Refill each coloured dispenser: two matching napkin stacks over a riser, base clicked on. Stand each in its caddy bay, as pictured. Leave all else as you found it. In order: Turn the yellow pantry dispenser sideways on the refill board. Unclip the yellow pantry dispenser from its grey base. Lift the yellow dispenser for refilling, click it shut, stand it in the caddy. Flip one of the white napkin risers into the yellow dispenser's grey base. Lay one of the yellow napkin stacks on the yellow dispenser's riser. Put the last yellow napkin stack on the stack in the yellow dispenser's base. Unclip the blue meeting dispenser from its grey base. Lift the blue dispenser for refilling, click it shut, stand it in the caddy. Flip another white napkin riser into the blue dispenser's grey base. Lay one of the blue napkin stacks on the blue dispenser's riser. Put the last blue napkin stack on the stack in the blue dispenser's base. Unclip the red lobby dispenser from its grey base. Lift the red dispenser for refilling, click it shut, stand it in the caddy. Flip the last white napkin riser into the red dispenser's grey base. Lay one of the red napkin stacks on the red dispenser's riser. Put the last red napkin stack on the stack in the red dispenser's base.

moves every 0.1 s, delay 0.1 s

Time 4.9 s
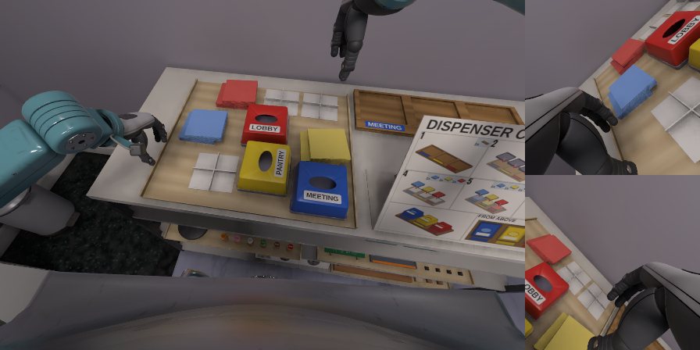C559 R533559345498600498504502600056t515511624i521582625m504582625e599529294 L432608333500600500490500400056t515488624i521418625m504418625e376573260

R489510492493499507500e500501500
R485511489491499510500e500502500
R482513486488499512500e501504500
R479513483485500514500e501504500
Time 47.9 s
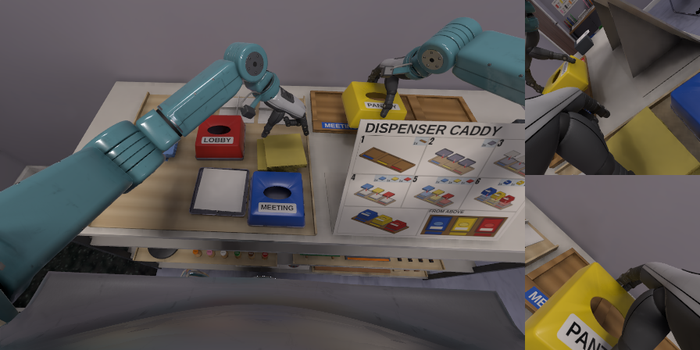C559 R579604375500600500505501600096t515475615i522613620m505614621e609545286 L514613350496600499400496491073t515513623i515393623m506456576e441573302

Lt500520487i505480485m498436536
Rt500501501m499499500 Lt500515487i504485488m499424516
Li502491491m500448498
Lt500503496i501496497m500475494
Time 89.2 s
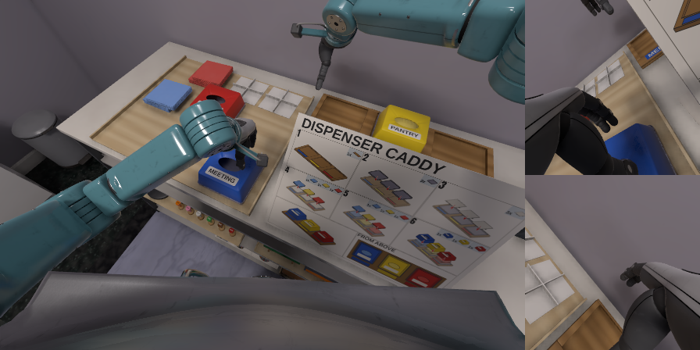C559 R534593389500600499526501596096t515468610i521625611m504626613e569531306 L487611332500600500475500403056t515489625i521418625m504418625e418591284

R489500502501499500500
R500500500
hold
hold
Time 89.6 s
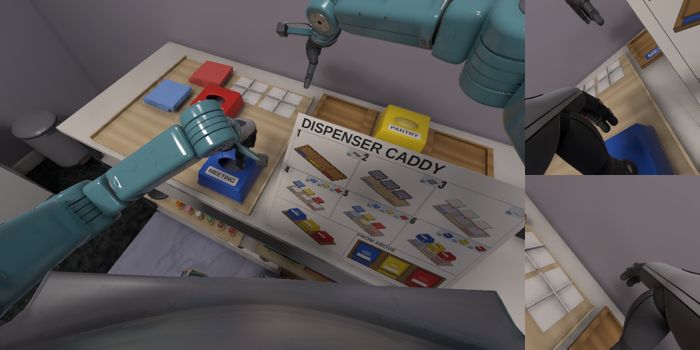C559 R531593390500600500525500597096t515468610i521625611m504626613e566531306 L487611332500600500475500403056t515489625i521418625m504418625e417591285

B499504497
B496515489
B492529478
B488541468
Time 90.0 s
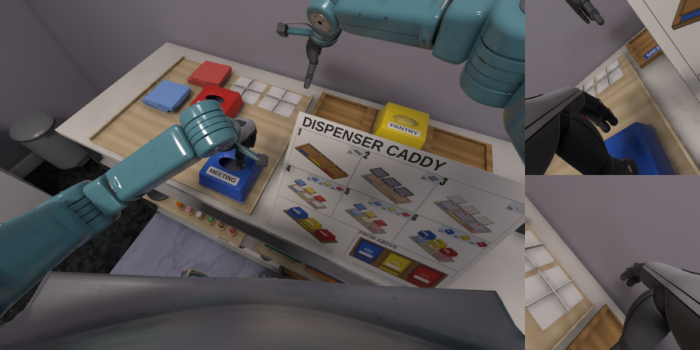C559 R531593390500600500525500597096t515468610i521625611m504626613e566531306 L487611331499600500475500403056t515489625i521418625m504418625e417591284

B485549462
B485553459
B486552460
B487545465
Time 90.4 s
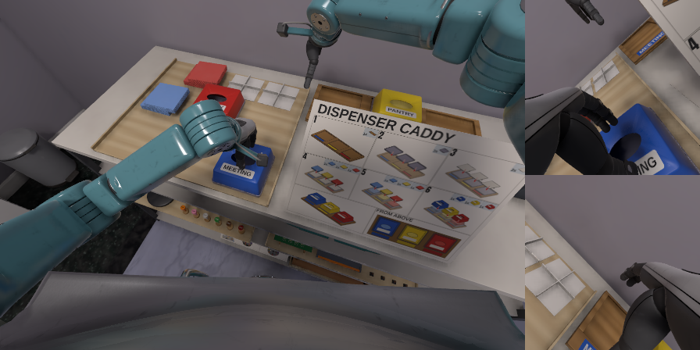C559 R531593390500600500525500597096t515468610i521625611m504626613e567531306 L487611332500600500475500403056t515489625i521418625m504418625e418591285

B490534474
B494520484
B498507494
hold
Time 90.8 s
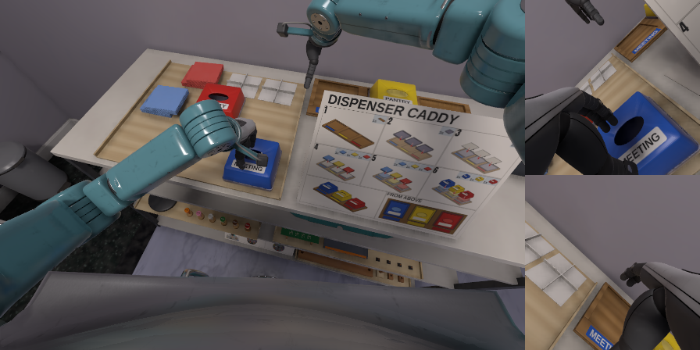C559 R531593390500600500525500597096t515468610i521625611m504626613e567531306 L487611332500600500475500403056t515489625i521418625m504418625e418591285

hold
hold
hold
hold
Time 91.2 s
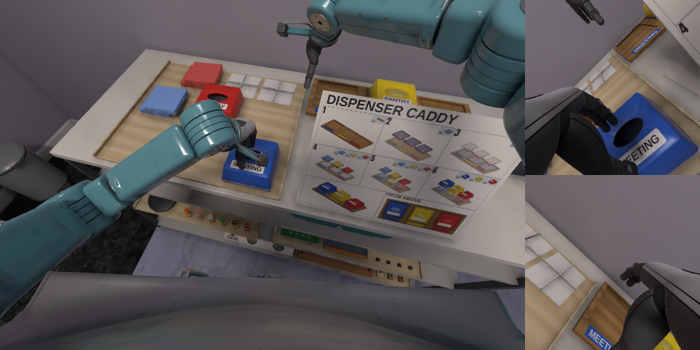C559 R531593390500600500525500597096t515468610i521625611m504626613e567531306 L487611332500600500475500403056t515489625i521418625m504418625e418591285

hold
L501512498495505501500
L501525497491509502500
L500532498493508502500
L500532498496504501500
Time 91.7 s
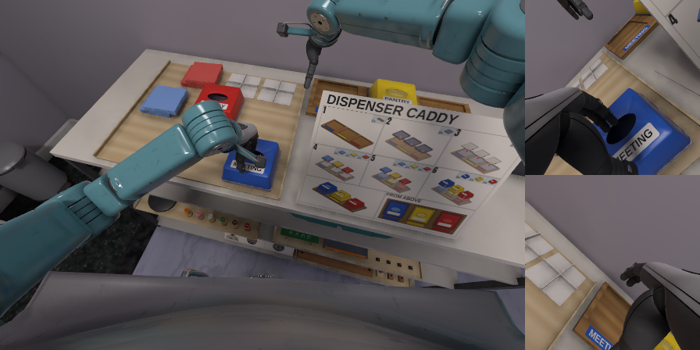C559 R531593390500600500525500597096t515468610i521625611m504626613e566531306 L488618331498600492468492406056t515489625i521418625m504418625e417592283

L499531497
L498529497
L498524498
L499518498
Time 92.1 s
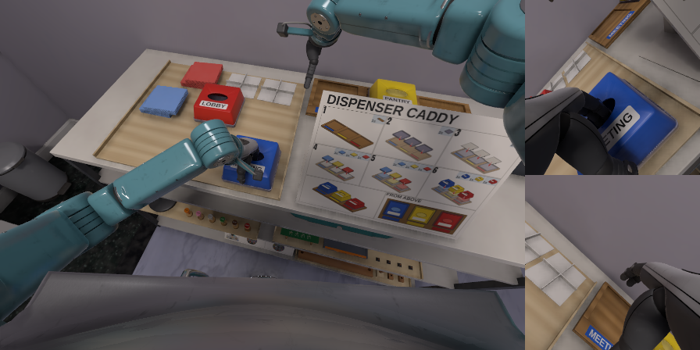C559 R531593390500600500525500597096t515468610i521625611m504626613e566531306 L487631329497599490466489407056t515489625i521418625m504418625e416595279

L500510499
hold
hold
hold
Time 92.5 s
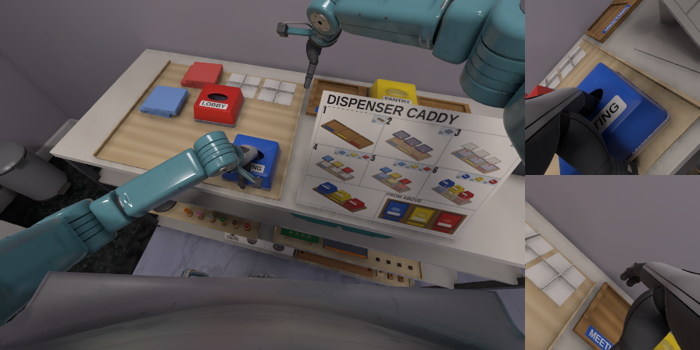C559 R531593390500600500525500597096t515468610i521625611m504626613e566531306 L487634329497599490466490407056t515489625i521418625m504418625e416595278

Lt499502500i500508500m500513500
Lm499512501
Lm500519494
Lm501518493
Li500501500m501518492
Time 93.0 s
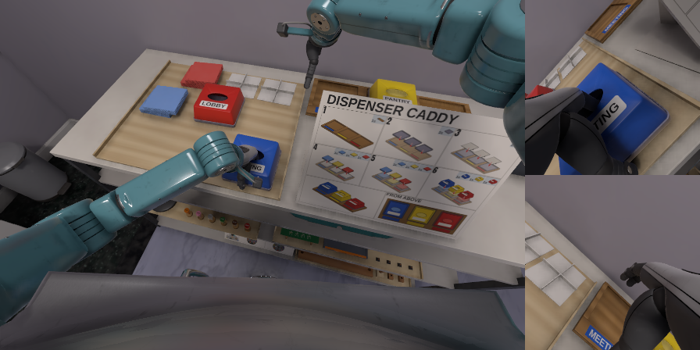C559 R531593390500600500525500597096t515468610i521625611m504626613e566531306 L487634329497599490466490407045t515490625i521425625m504436622e416595278

Lm501516490
Lm501515489
Lm500514488
Lm500512487
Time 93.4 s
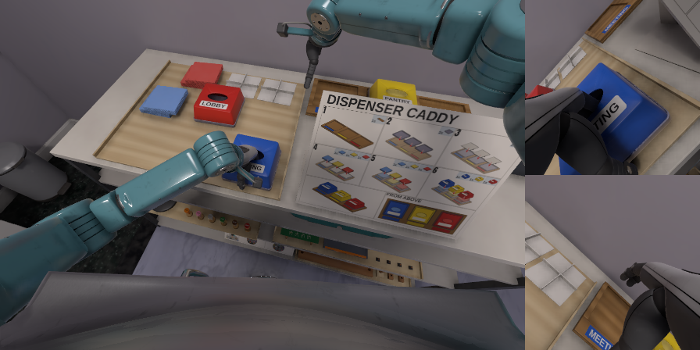C559 R531593390500600500525500597096t515468610i521625611m504626613e566531306 L487634329497599490466490407034t515491625i521426625m505457610e416595278

Lm500511486
Lm500510486
Lm500508485
Lm501507485
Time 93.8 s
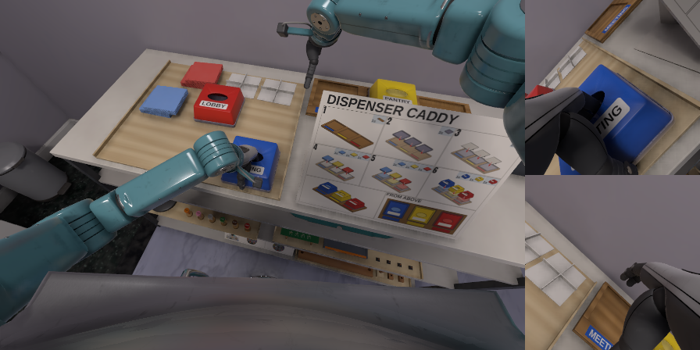C559 R531593390500600500525500597096t515468610i521625611m504626613e566531306 L487634329497599490466490407027t514491624i521426625m505471593e416595278

Lm501503489
Lt501496500
Lt501494499
Lt501492499m500501496
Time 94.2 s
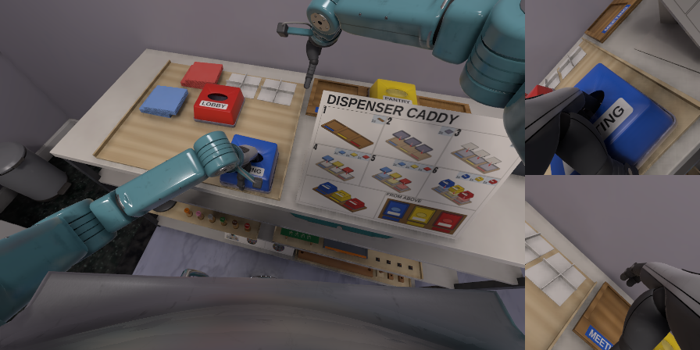C559 R531593390500600500525500597096t515468610i521625611m504626613e566531306 L487634329497599490466490407027t515492624i521426625m506474582e416595278

Lt501492500
Lm500501496
Lt498509500i500496500m500499509
Lt498516499m500493515
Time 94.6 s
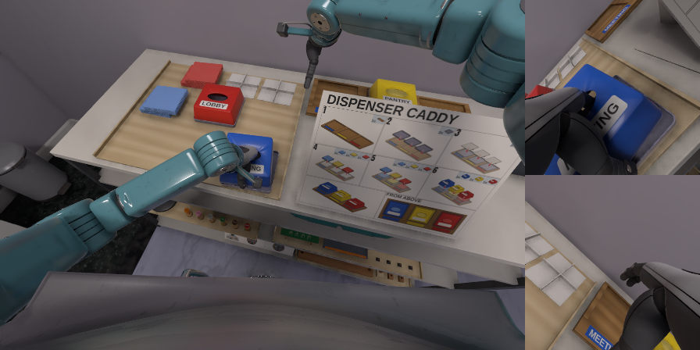C559 R531593390500600500525500597096t515468610i521625611m504626613e566531306 L487634329497599490466489407022t515488624i521426625m506475579e416595278

Lt497516499m499493515
Lt499507499m499491514
Lt500498500m499489514
Lt501494500m500488513
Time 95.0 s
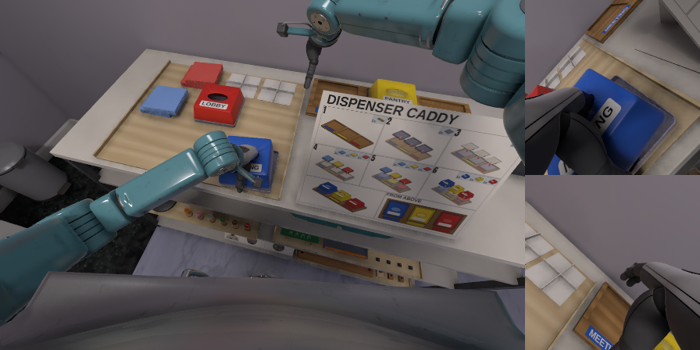C559 R531593390500600500525500597096t515468610i521625611m504626613e566531306 L487634329497599490466490407044t513503623i521422625m505466599e416595278

Lt501494501m500487512
Lm500485511
Lm500484511
Lm499483509
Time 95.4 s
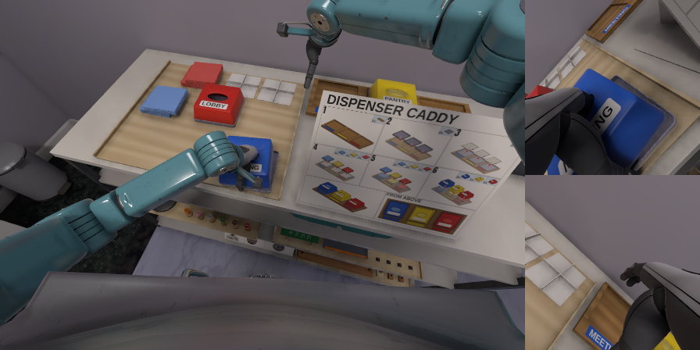C559 R531593390500600500525500597096t515468610i521625611m504626613e566531306 L487634329497599490466490407047t514497624i521422625m505448616e416595278

Lm499482507
Lm499483505
Lm500488503
Rt501501502i500499501m500498501 Lm500494501
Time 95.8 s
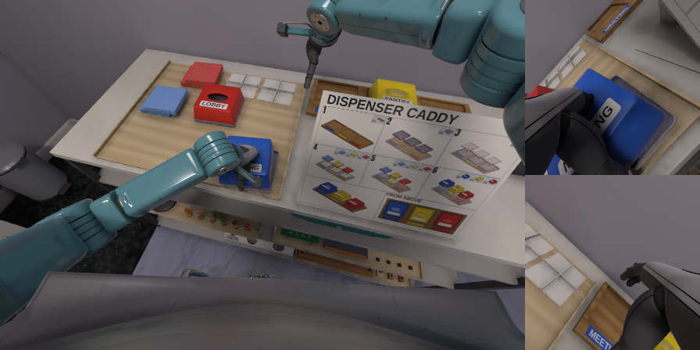C559 R531593390500600500525500597096t515468610i521625611m504626613e566531306 L487634329497599490466490407057t514496624i521422625m504426625e416595278

Rt501501501 L500494501m500497500
L500486501
Rt500502501i500498501m500499501 L501479502m500498499
Rt499500500i501500500m501500500 L501474502
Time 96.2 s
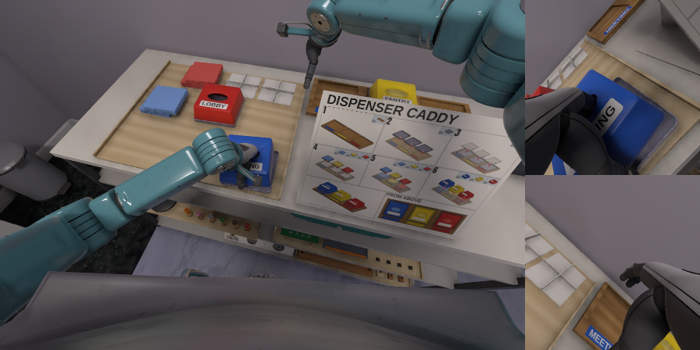C559 R531593390500600500525500597096t516469611i521624612m504624613e566531306 L487631329497599490466490407059t514496624i521422625m504422625e416594279

L501466503e502488516
R499501498t500499500i500501500 L499460503500501500500m500501500
R488505485 L485466504500503500500
R475511469m499500500 L470477506501506500500
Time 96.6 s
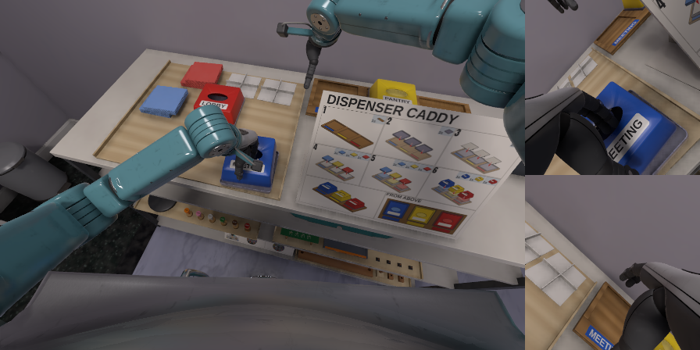C559 R531593389500600500525500597096t515469612i521624612m505624613e567531306 L486616330497600491465490407059t514496624i521422625m504421625e414589285

R468514461 L457488508501509499500
R467514460e498496500 L451495509502510499500
R467515460e492497501 L448500510502511499500
R467515459e488501502 L448500510502511499500
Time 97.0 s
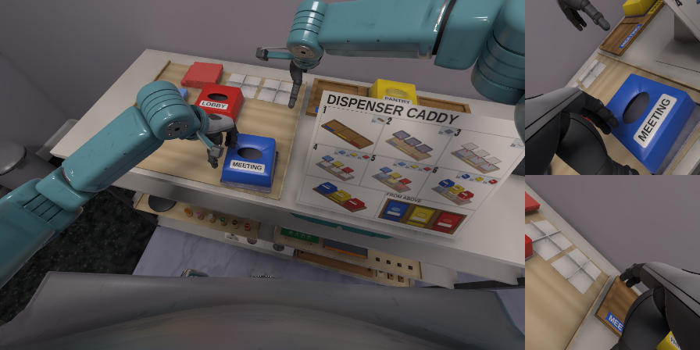C559 R518599373500600501525499597096t515469612i521624612m504624613e567529306 L468611334497600494453493412059t514496624i521422625m504422625e396583279

R468515459499501500500e485503502 L448500510502510498500
R468515459e482504502 L449500510502510498500
R468515460e480504501 L448501510502511499500
R467515460 L448500510502511499500
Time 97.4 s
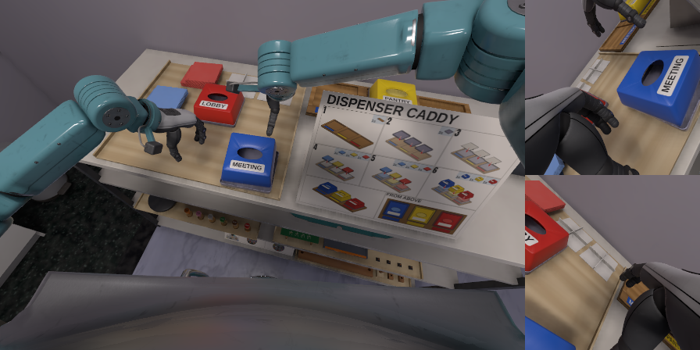C559 R504606355500600500526500596096t515469612i521624612m504624613e560531307 L446611339498600497439497421059t514496624i521422625m504422625e381574269

R467515460 L448500510502510499500
R469515461e478520500 L451501510502510499500
R480509475e487518500 L468500507501507499500
L488499503
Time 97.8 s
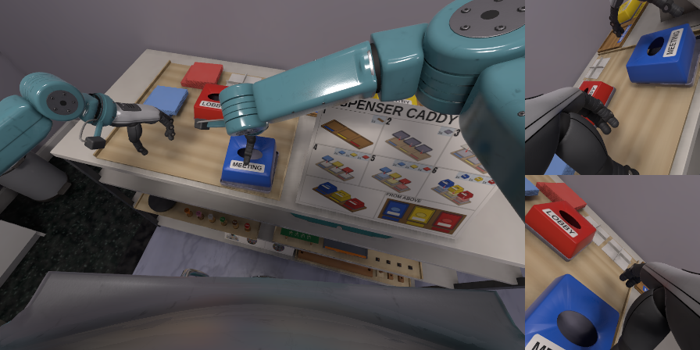C559 R490612339500600500526500596096t515469612i521624612m504624613e552537307 L425611343500600500428500430059t514496624i521422625m504422625e374567264

R500500499
hold
hold
hold
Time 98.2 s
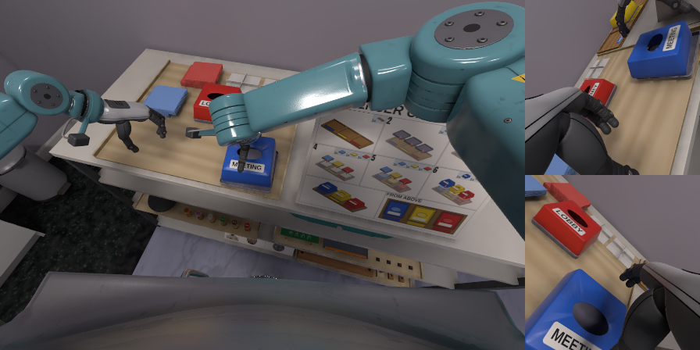C559 R490611338500600500526500596096t515469612i521624612m504624613e551537307 L424611343500600500428500431059t514496624i521422625m504422625e374567264

hold
R500500501 L501501500
hold
R500501500
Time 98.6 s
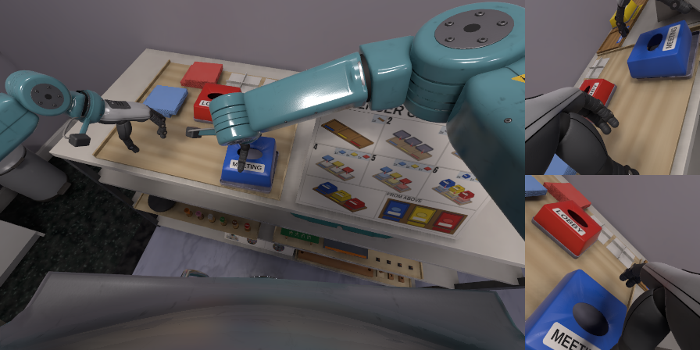C559 R490612338500600500526500596096t515469612i521624612m504624613e551537307 L424611343500600500428500431059t514496624i521422625m504422625e374567264

hold
hold
hold
R499512503505494502500
R498523505509489503500
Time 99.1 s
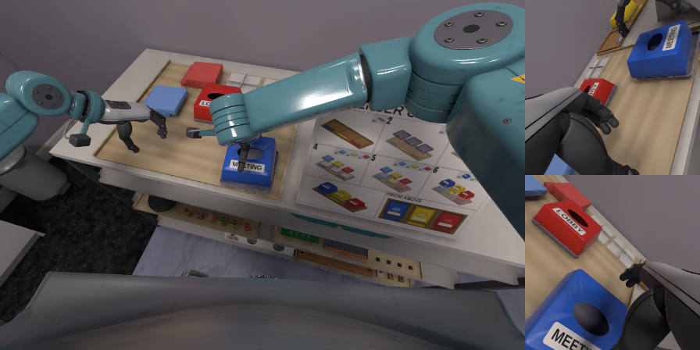C559 R490612339499600501525499597096t515469612i521624612m504624613e552538307 L424611343500600500428500431059t514496624i521422625m504422625e374567264

R499528503508491503500
R500526502504496502500
R500517501
R499506500501499500500
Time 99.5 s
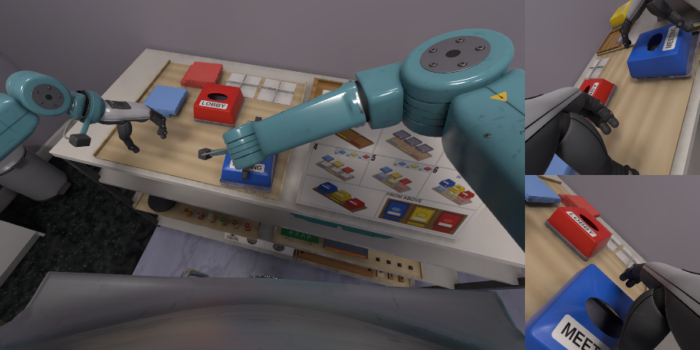C559 R489623340496599509515491598096t515469612i521624612m504624613e553545306 L424611343500600500428500431059t514496624i521422625m504422625e374567264

hold
R500500499500500500500
hold
Rt500506503i500493505m500495504
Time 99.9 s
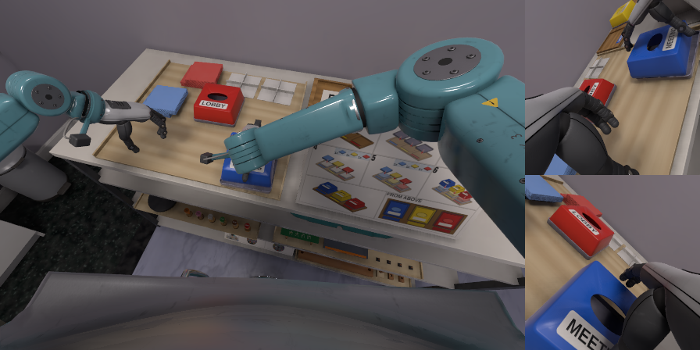C559 R489624340496599510515491598096t515469612i521624612m504624613e553545306 L424611343500600500428500431059t514496624i521422625m504422625e374567264

Rt500511506i500487508m500489508
Rt500511507i500487509m500488509
Rt500505504i500491506m500488507
Rt500498499i500499500m500501498
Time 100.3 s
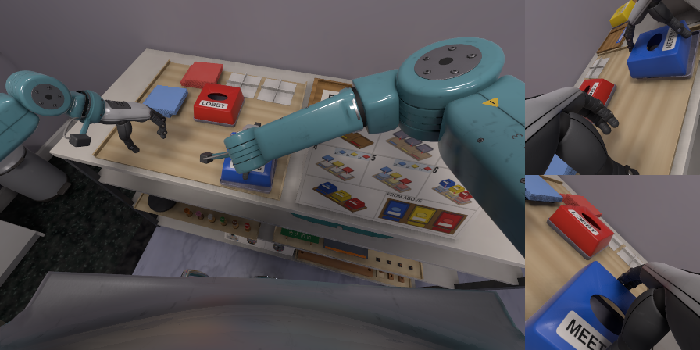C559 R489623340496599510515490598096t515475616i521616619m504615622e553545306 L424611343500600500428500431059t514496624i521422625m504422625e374567264

Rt500501499i500497499
Rt500505501i500497499
R500500500t500506503i500496502m500497501
Rt499507503i499494503m500495502
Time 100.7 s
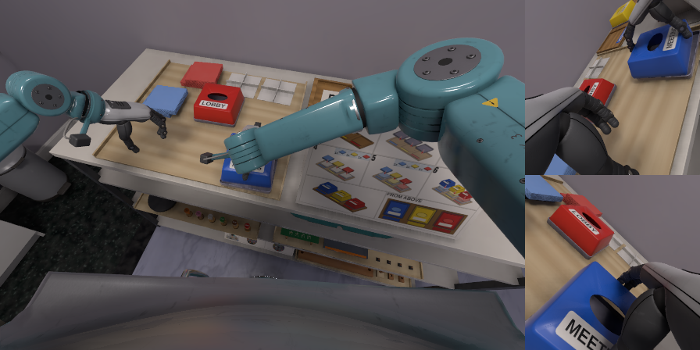C559 R489624340496599510515491598096t516476616i521616618m504617619e553545306 L424611343500600500428500431059t514496624i521422625m504422625e374567264

Rt499505502i499492504
Rt499506502m500496502
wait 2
R500498502494500498500
R499494504490500496500e499502499
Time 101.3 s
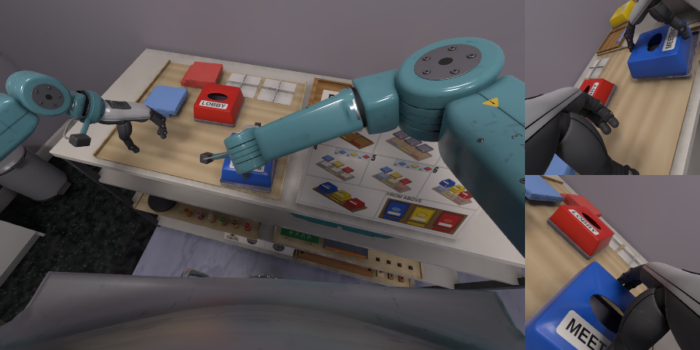C559 R489623340497600507515494599096t516478617i521616619m504616620e553545306 L424611343500600500428500431059t514496624i521422625m504422625e374567264

R499487503492500497500e503503499
R500482500e506498500
R500486499
R499493500
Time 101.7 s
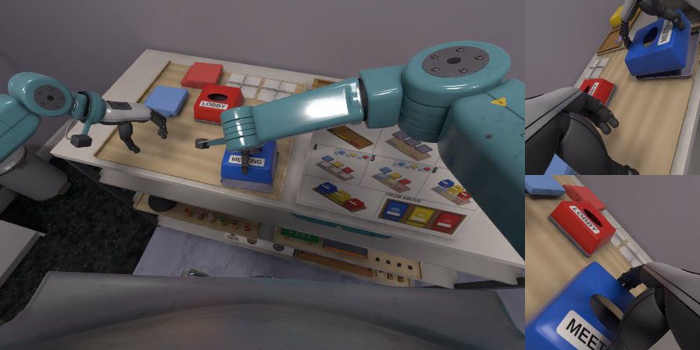C559 R489618341499600500515500599096t516478617i521616619m504616620e554545306 L424612343500600500428500431059t514496624i521422625m504422625e374567264

hold
R500500500
hold
Li500499500m500501500
Lt500504500i498493501m500512495
Rt499503501m501494501 Lt501509500i497482501m501528479
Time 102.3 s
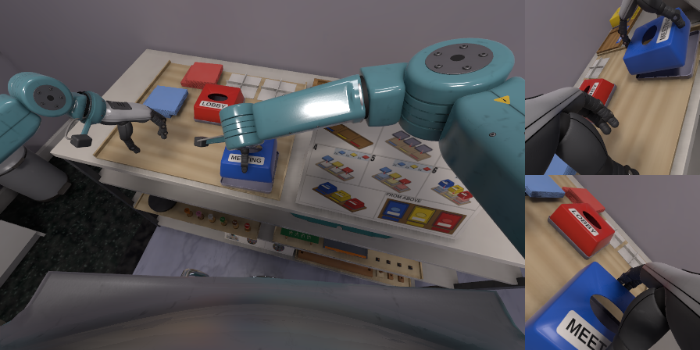C559 R489618341499600500515500599096t516478617i521616619m504616620e554545306 L424612343500600500428500431059t514497624i521420626m504426623e374567264

Lt501512499i495480499m501528464
Li496482497m501519463
Lt501506499m500507477
Lt501505499i499494498m501503490
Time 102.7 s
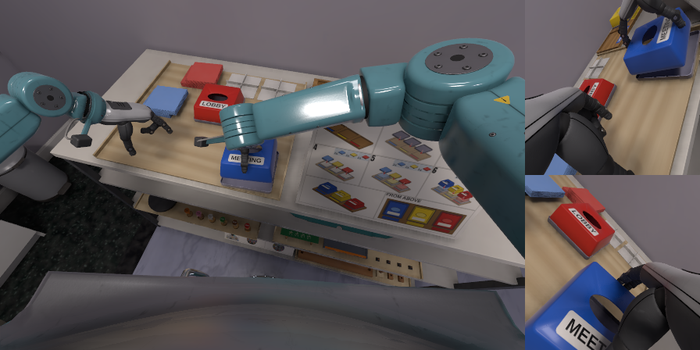C559 R489618341499600500515500599096t516478617i521615619m504616620e554545306 L424612343500600500428500431067t515508624i516398625m505455584e374567264

Lm501501493
Lt500502500i500499500
Rt498503501i500491504 Li500501501m500500496
R500499500 Lt500495501i500505501
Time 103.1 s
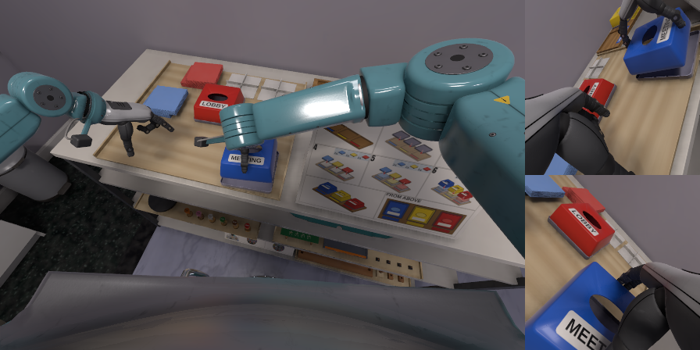C559 R489618341499600500515500599096t515478617i521615619m504616620e554545306 L424612343500600500428500431073t515513623i516394624m506457575e374567264

R501485503 L502500509500494500500t500488502i500512502
R501466507 L504501522500486500500t500486501i500512501
R504461520500499500500 L505501531500481500500t500488501i500513501
R507469534500497500500e507481501 L506501533500480500500t500493500i500512500
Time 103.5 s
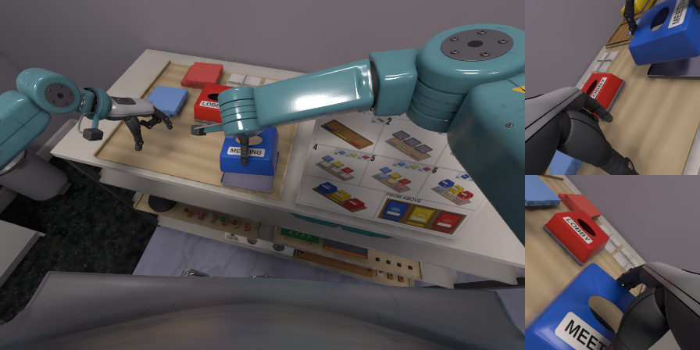C559 R489609343499600500514500599096t515478617i522615619m504615620e555542307 L425612349500600499437500422054t515501625i516407625m506457574e376569267

R509479544500497500500e502487501 L506501532501480500500i500511500
R510486549500496500500e498495501 L505501532501480501500t500498498i500510500
R512490551500496500500e496501500 L505502532500480501500t500493500i500512500
R515491551501496500500e494503500 L505502532500480500500t500489500i500511500
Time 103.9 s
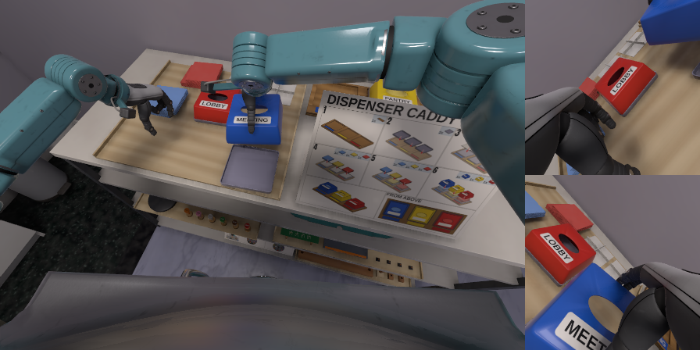C559 R494600365500600499509501600096t515478617i522615619m504615620e556536307 L428613365500600499466499406038t515493625i516423626m506457574e387574279

R519491549501496500500t500503501i499492503m500495502e493503500 L506501532501480500500t500489500i500506500
R524491546501495500500e495504500 L506501532501480501500t500490500i500504500
R531491541501495500500e501503500 L505501532501480501500t500490500
R538491535501495500500e506502501 L505501532501480500500t500496499i500507498
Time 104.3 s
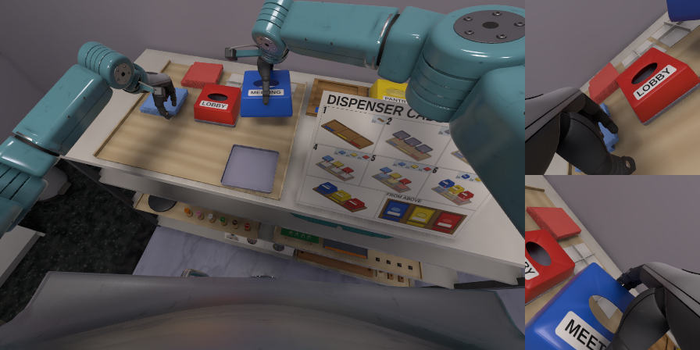C559 R504596384500600499502501600096t516478617i521615619m504615621e554538307 L430613378500600500495500400021t515480625i516431626m506457574e399575289

R544490529501495500500 L506501532500480500500i500501500
R548490522501496500500 L506501532500480501500t500499500
R550492516500496500500 L504501522501486501500t501489498i501508498m500500499
R550491513500496500500 L502500510501494501500t499500501i499499500
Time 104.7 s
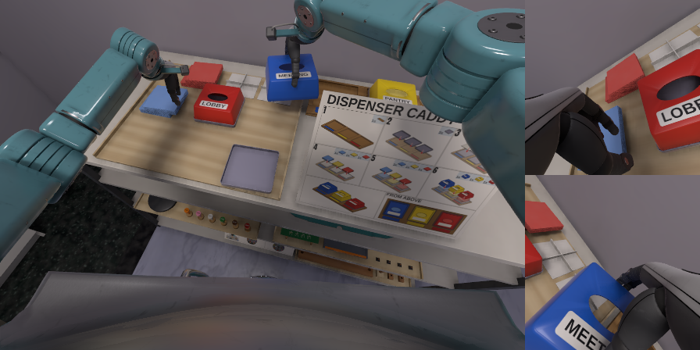C559 R524592394500600500495500600096t516477617i521615619m504615621e562538307 L432613390500600499521499402015t516475624i516434625m506457574e412572298

R535493508 Lt499500500m500500501
R515497503
Lm500500501
R500500500500500500500
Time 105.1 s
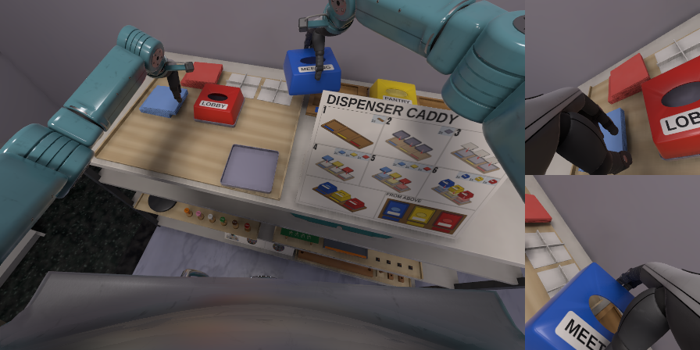C559 R533591396500600500493500600096t516477617i521615619m504615621e567538306 L433613391500600500522500402016t515475624i515432626m506457575e413572299

hold
hold
B501500498
B504505490
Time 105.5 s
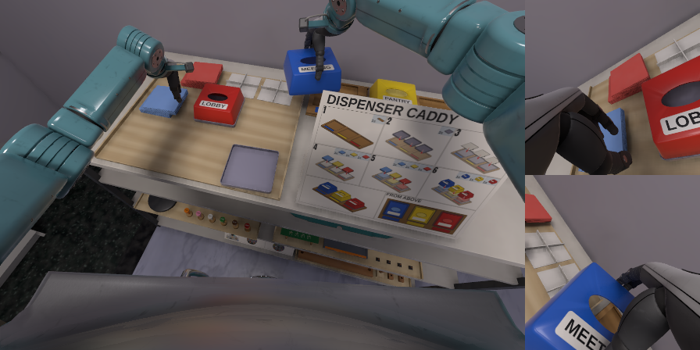C559 R533591396500600500493500600096t516477617i521615619m504615621e567538306 L432613391500600500522500402016t515475624i515432626m506457575e413572299

B508512476
B514520461
B519526449
L499501501 B522530439
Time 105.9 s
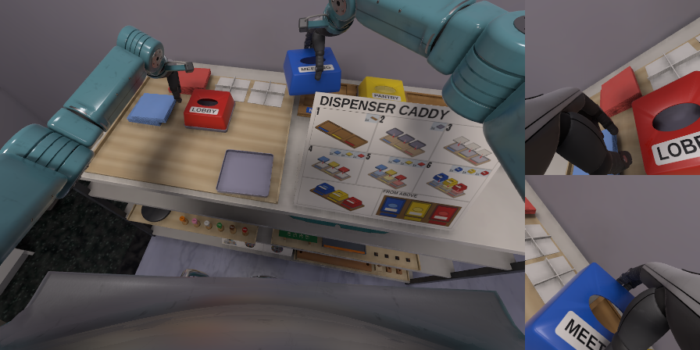C559 R533591396500600500493500600096t516477617i521615619m504615621e567538307 L432613391500600500522500402016t515475624i515432626m506457575e413572296

B524533433
B525534432
B525533434
B523530438
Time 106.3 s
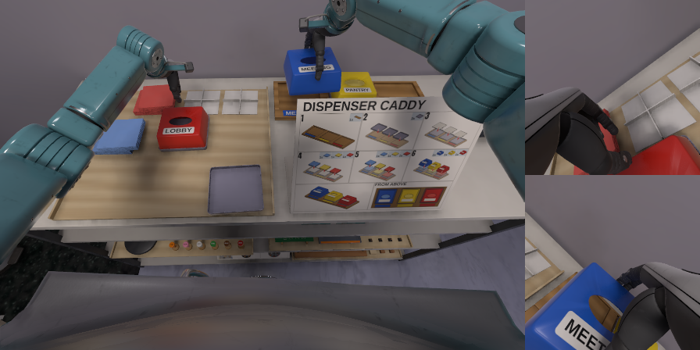C559 R533591396500600500493500600096t516477617i521615619m504615621e567538307 L432613391500600500522500402016t515475624i515432626m506457575e413572295

B519526446
B515520458
B510513472
B504506487
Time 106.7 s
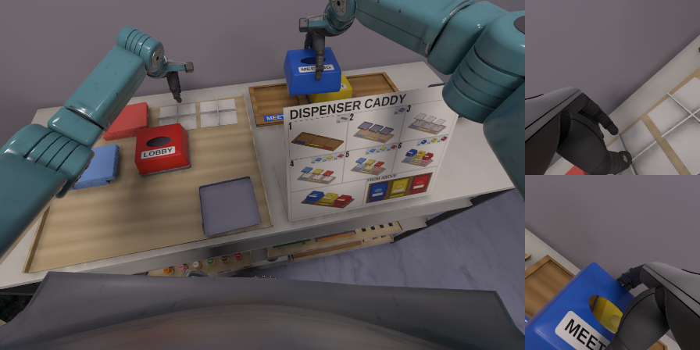C559 R533591396500600500493500600096t516477617i521615619m504615621e567538306 L432614391500600500522500402016t515475624i515432626m506457575e413571297

hold
hold
hold
hold
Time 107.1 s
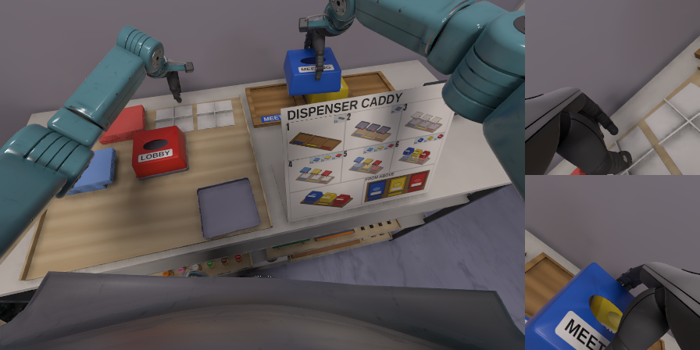C559 R533591396500600500493500600096t516477617i521615619m504615621e567538307 L432613391500600500522500402016t515475624i515432626m506457575e413572299

hold
hold
Rt498503501i500492503 L503519501
L505539503
